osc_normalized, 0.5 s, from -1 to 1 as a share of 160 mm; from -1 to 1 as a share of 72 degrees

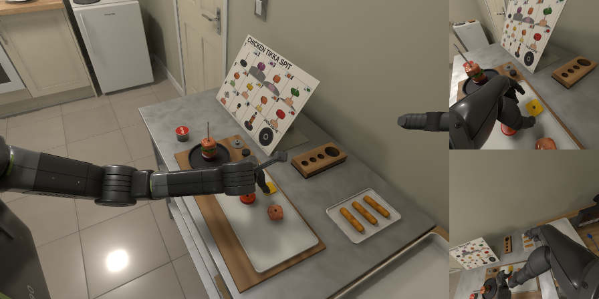R 505 -259 504, 28 77 -57, 81 -51 -29, 96, tips 15 -12 123, 21 106 124, 4 106 125, -13 107 122, -28 104 102. L 594 39 67, 45 -22 -87, -44 -90 0, 37, tips 15 -11 125, 15 -83 126, 6 -44 74, -10 -41 66, -21 -39 59. Camera 189 -271 675, 45 55 -70, 78 -62 2

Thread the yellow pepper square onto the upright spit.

[0.001, 0.001, 0.000, 0.000, 0.000, 0.000, -1.00, 0.000, 0.000, 0.000, 0.000, 0.000, 0.000, 0.000, 0.000, 0.000, 0.000, 0.000, 0.000, 0.000, 0.000, 0.000, 0.105, -0.050, -0.228, 0.000, 0.000, 0.000, 0.23, 0.000, 0.000, 0.000, 0.000, 0.000, 0.000, 0.000, 0.000, 0.000, 0.000, 0.000, 0.000, 0.000, 0.000, 0.000]
